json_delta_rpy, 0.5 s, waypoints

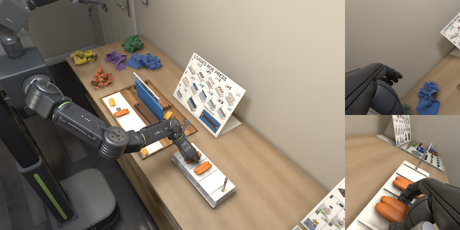R 553 -518 79, 29 1 -96, 3 -100 0, 38, tips 12 13 105, 20 64 105, 5 64 106, -9 35 48, -18 35 44. L 512 345 452, 20 -2 -98, -98 9 -20, 81, tips 13 10 103, 18 -89 104, 3 -90 105, -11 -90 102, -24 -88 86. Base. Camera 72 -1055 1082, 39 58 -71, 83 -55 0

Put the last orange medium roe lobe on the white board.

{"right": {"position": {"x": 0.5, "y": -0.2, "z": 22.9}, "grip": 0.61, "thumb": {"thumb_x": 0.0, "thumb_y": -4.1, "thumb_z": 0.0}, "index": {"index_x": 0.0, "index_y": 6.9, "index_z": 0.0}, "middle": {"middle_x": 0.0, "middle_y": 6.0, "middle_z": 0.0}, "ring": {"ring_x": 0.5, "ring_y": -1.5, "ring_z": 2.5}, "little": {"little_x": 0.5, "little_y": -1.0, "little_z": 2.0}}, "left": {"position": {"x": -0.1, "y": -0.1, "z": 0.1}}, "base": {"forward": -0.2, "left": 0.0, "turn_left": 0.0}}
